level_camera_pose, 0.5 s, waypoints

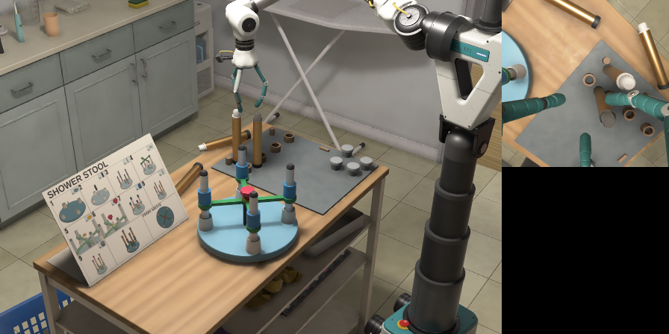R -16 1106 2124, 1 100 -1, 44 0 90, 59, tips 0 -36 200, 31 18 199, -31 18 199. Base. Camera 1383, 0 54 84, 100 0 0
R496777781501600499544500590059t500500500i500500500m500500500 B500500500

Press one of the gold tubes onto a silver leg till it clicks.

R488784799500600500538500592059
